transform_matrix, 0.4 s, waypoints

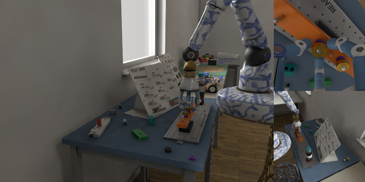R 343 176 105, 0 0 -100, -21 98 0, 31, tips 0 -24 147, 20 11 146, -20 12 147. Base. Camera 154 1238 445, 38 -89 -24, -92 -39 -2
matrix: -0.978 -0.208 -0.002 0.343 -0.208 0.978 0.000 0.176 0.001 0.001 -1.000 0.105; gripper: 0.031; thumb: 0.000 -0.024 0.147; index: 0.020 0.011 0.146; middle: -0.020 0.012 0.147
base: 0.000 0.000 0.000

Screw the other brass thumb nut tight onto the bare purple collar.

matrix: -0.427 -0.904 -0.001 0.344 -0.904 0.427 -0.001 0.176 0.001 0.000 -1.000 0.106; middle: -0.020 0.013 0.147
